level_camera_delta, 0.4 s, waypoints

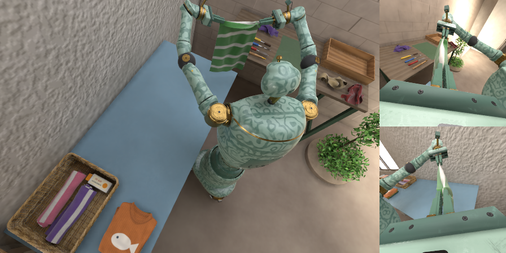R 508 666 1024, -97 24 -10, -10 0 99, 5. L 266 664 995, 96 25 10, 10 -1 -99, 5. Base. Camera 1148, 11 90 43, 99 -12 0

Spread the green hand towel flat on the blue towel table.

R498500499500500499495 L499501500500500500501 B505498560
